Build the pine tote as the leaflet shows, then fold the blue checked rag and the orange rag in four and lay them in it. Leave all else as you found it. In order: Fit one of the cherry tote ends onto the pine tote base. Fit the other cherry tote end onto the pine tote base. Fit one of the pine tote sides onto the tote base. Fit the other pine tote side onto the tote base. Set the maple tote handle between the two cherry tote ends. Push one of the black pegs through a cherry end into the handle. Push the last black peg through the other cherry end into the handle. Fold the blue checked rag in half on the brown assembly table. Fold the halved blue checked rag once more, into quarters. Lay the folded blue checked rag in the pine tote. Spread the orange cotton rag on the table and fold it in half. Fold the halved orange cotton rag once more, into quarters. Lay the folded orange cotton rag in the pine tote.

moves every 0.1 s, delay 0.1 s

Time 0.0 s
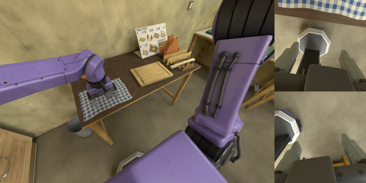C550 R611612334500600500587500550094e547516298 L459605315500600500587500550094e408536250 E470550

hold
R500498500 L500498500
R500493500e500493500 L500493500e500493500
R500485500e500485500 L500485500e500485500
R500476500e500477500 L500477500e500477500
R500469500e499472498 L500469499e500472499
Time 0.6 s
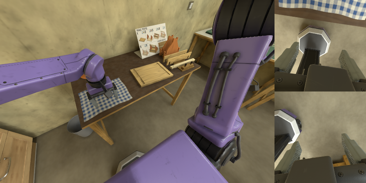C550 R611612334500600500587500550094e547515298 L459605315500600500587500550094e408536250 E470550

R500466499e498471497 L500466499e501470499
R500467500e499471498 L500467500e501470499
R500469500e499471499 L500469500e500471500
R500471500e500471500 L500471500e500471500
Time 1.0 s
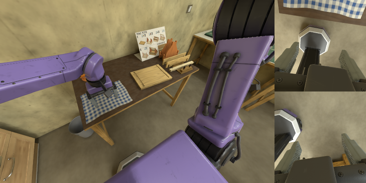C550 R611610334500600500587500550094e546514298 L459603315500600500587500550094e408534249 E470550

R500472500e500471500 L500472500e500471500
R500472500e500471500 L500472500e500472500
R500472500e500472500 L500472500e500472500
R500473500e500472500 L500472500e500472500
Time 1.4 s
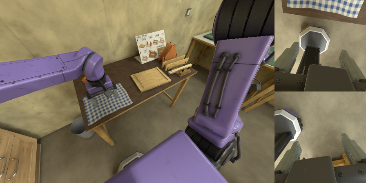C550 R611610334500600500587500550094e546515298 L459603315500600500587500550094e408535249 E470550

R500472500e500472500 L500472500e500472500
R500472500e500472500 L500472500e500472500
R500474500e500472501 L500474500e499473500
R500478500e501473503 L500479499e499474502
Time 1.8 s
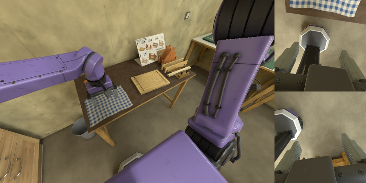C550 R611610334500600500587500550094e546514298 L459603315500600500587500550094e408534249 E470550

Re502481503 L500486499e499482501
R499493499
hold
hold
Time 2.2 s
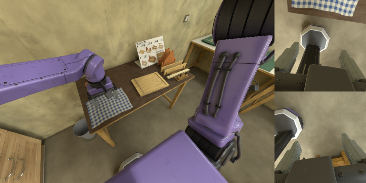C550 R611612334500600500587500550094e547516298 L459605315500600500587500550094e408536250 E470550

R500499500 L499499500
hold
hold
L500500500 E497498
E484488
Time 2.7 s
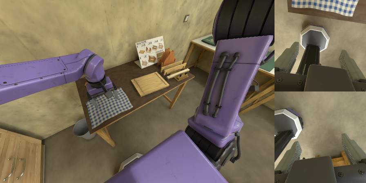C550 R611612334500600500587500550094e547516298 L459605315500600500587500550094e408536250 E470550

E468477
E462472
hold
hold
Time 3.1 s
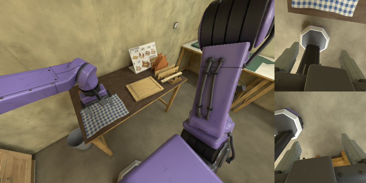C546 R599614345500600500581500559094e539517303 L450607309500600500580500559094e407538239 E464545

hold
hold
hold
hold
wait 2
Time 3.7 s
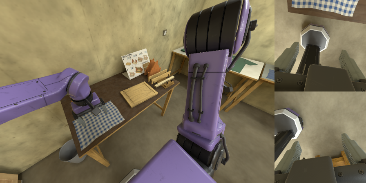C544 R595614348500600500579500562094e537518304 L447607308500600500578500562094e406538236 E462544

L499500502501500500500
L496499506503499501500
L491499511507498501500
L486498517511496502500
L482496524516495502500
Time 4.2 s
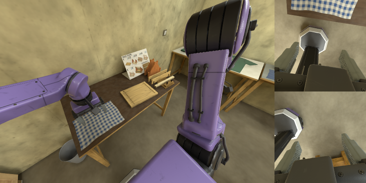C544 R595614348500600500579500562094e536518304 L445607310499600506577497563094e405538235 E462544

L477494530520493502500
L474490536524493501500
L471485541528492501500
L469479544531492499500
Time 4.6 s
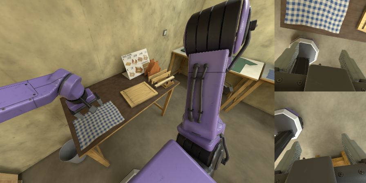C544 R595614348500600500579500562094e537518304 L439605319496597525573486567094e403539233 E462544

L469472545535493498500
L469465545538494496500
L472457543540496494500
L476450538541499491500e477511473
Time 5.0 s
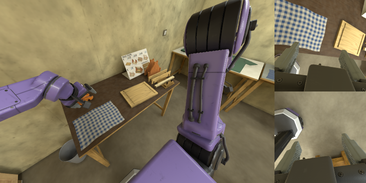C544 R595614348500600500579500562094e537518304 L428595335495578562567457560094e395542226 E462544

L481444530542503489500e477512471
L488440520542508487500e477513468
L495439508540513486500e477515466
L503440495537518485500e478517464
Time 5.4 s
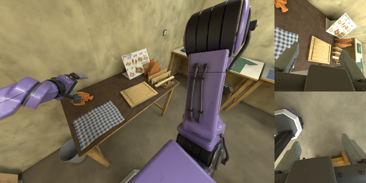C544 R595614348500600500579500562094e537518304 L423578343507544589562428531094e388546216 E462544

L511445480533523486500e479519463
L519452466529529487500
L525462452524533490500e481525460
L528473439519537494500e484525459
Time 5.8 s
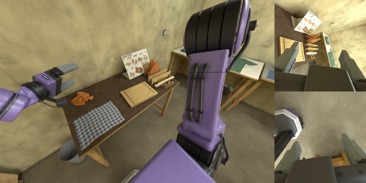C544 R595615348500600500579500562094e537518304 L427562335535510593553416489094e382552205 E462544

L528486427514539499500e486528457
L525500418509540505500e489528457
L520514412505538512500e491531455
L512527409502536518500e495530455
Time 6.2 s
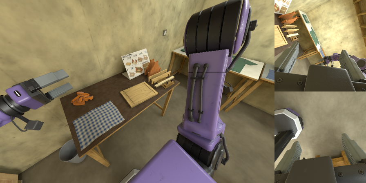C544 R595614348500600500579500562094e537518304 L436559312569500572543420458094e378560191 E462544

L502541410498532524500e498531454
L491552412495528529500e502530455
L479562417492523534500e505529455
L467568422489518537500e508527457
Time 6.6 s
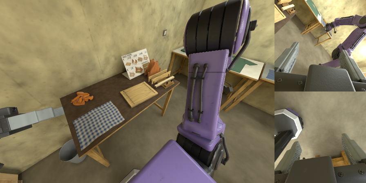C544 R595614348500600500579500562094e537518304 L435572285585523547549432446094e378570176 E462544

L456571427487512539500e512524458
L447571431484507540500e514521460
L439568435482503540500
L434562437481499540500
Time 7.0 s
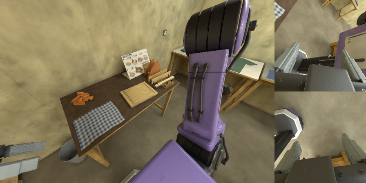C544 R595614348500600500579500562094e537518304 L421594262572562533568448449094e383578162 E462544

L431554440480496539500
L431545442480494537500
L434535444481492534500
Re501500500 L438527447482491531500e517507477
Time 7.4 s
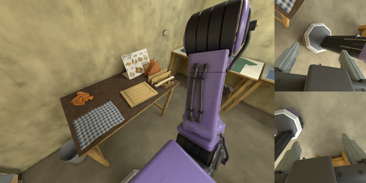C544 R595614348500600500579500562094e537518304 L400610244540589520587469462094e389582153 E462544

L444519451484491528500
L451513455485491525500
L458507461487492522500
L466504468489494518500
